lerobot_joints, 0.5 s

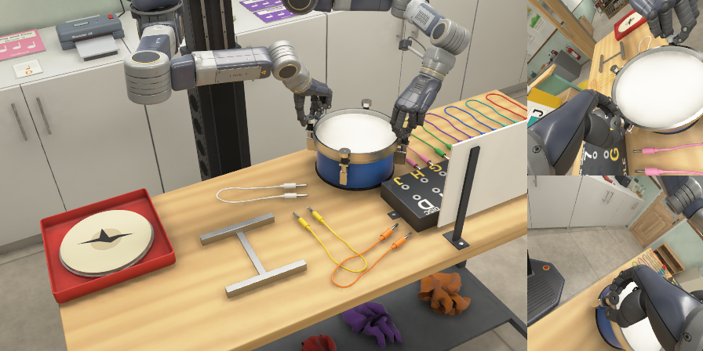R joints 22 92 -95 99 114 -54 -41, 349 57 134, 1 0 -100, -34 94 0, 31, tips 15 24 124, 24 69 125, 7 70 125, -10 40 66, -21 39 60. L joints 51 84 -85 72 115 -73 -61, 536 215 134, 0 0 -100, -21 98 0, 19, tips 16 -31 124, 24 -64 125, 6 -65 125, -10 -42 56, -22 -41 51. Torso joints 597. Base. Camera 1361 -614 866, -71 37 -60, 50 86 -6
{"right_j1.pos": 22.1, "right_j2.pos": 92.3, "right_j3.pos": -95.2, "right_j4.pos": 99.2, "right_j5.pos": 114.5, "right_j6.pos": -54.5, "right_j7.pos": -41.2, "right_grip.pos": 32, "right_thumb_x.pos": 14.7, "right_thumb_y.pos": 24.0, "right_thumb_z.pos": 124.0, "right_index_x.pos": 23.6, "right_index_y.pos": 69.5, "right_index_z.pos": 124.7, "right_middle_x.pos": 6.6, "right_middle_y.pos": 69.8, "right_middle_z.pos": 125.0, "right_ring_x.pos": -9.9, "right_ring_y.pos": 40.2, "right_ring_z.pos": 65.9, "right_little_x.pos": -21.4, "right_little_y.pos": 39.0, "right_little_z.pos": 59.6, "left_j1.pos": 50.9, "left_j2.pos": 84.1, "left_j3.pos": -85.2, "left_j4.pos": 72.4, "left_j5.pos": 114.7, "left_j6.pos": -73.2, "left_j7.pos": -60.9, "left_grip.pos": 20, "left_thumb_x.pos": 16.3, "left_thumb_y.pos": -30.8, "left_thumb_z.pos": 123.9, "left_index_x.pos": 23.9, "left_index_y.pos": -63.6, "left_index_z.pos": 124.7, "left_middle_x.pos": 6.5, "left_middle_y.pos": -65.4, "left_middle_z.pos": 124.9, "left_ring_x.pos": -10.0, "left_ring_y.pos": -42.3, "left_ring_z.pos": 56.1, "left_little_x.pos": -21.7, "left_little_y.pos": -41.5, "left_little_z.pos": 50.9, "t1.pos": 597.5, "forward.pos": 0.0, "left.pos": 0.0, "turn_left.pos": 0.0}

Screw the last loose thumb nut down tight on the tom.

{"right_j1.pos": 1.0, "right_j2.pos": 87.7, "right_j3.pos": -89.8, "right_j4.pos": 71.4, "right_j5.pos": 123.8, "right_j6.pos": -96.0, "right_j7.pos": -98.9, "right_grip.pos": 32, "right_thumb_x.pos": 14.9, "right_thumb_y.pos": 23.7, "right_thumb_z.pos": 124.0, "right_index_x.pos": 23.6, "right_index_y.pos": 69.5, "right_index_z.pos": 124.7, "right_middle_x.pos": 6.6, "right_middle_y.pos": 69.8, "right_middle_z.pos": 125.0, "right_ring_x.pos": -10.0, "right_ring_y.pos": 40.2, "right_ring_z.pos": 65.9, "right_little_x.pos": -20.8, "right_little_y.pos": 39.3, "right_little_z.pos": 59.7, "left_j1.pos": 25.4, "left_j2.pos": 87.6, "left_j3.pos": -87.3, "left_j4.pos": 37.3, "left_j5.pos": 117.2, "left_j6.pos": -111.6, "left_j7.pos": -121.8, "left_grip.pos": 4, "left_thumb_x.pos": 14.3, "left_thumb_y.pos": -44.9, "left_thumb_z.pos": 119.1, "left_index_x.pos": 22.9, "left_index_y.pos": -58.6, "left_index_z.pos": 123.1, "left_middle_x.pos": 6.2, "left_middle_y.pos": -58.0, "left_middle_z.pos": 122.1, "left_ring_x.pos": -10.2, "left_ring_y.pos": -42.3, "left_ring_z.pos": 56.0, "left_little_x.pos": -21.0, "left_little_y.pos": -40.6, "left_little_z.pos": 51.6, "t1.pos": 596.3, "forward.pos": 0.1, "left.pos": 0.0, "turn_left.pos": 0.0}
